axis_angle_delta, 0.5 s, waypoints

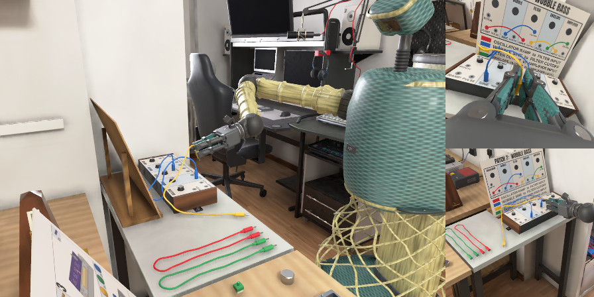R 762 -29 122, 91 33 -26, 35 -94 1, 10. Base. Camera 846 1029 471, -15 -94 -31, -99 16 -1

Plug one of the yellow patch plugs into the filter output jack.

position: 4.6 -1.0 -1.5; rotation: 0.35 -0.94 0.01 14.1; gripper: 0.0
base: -0.1 0.0 0.0
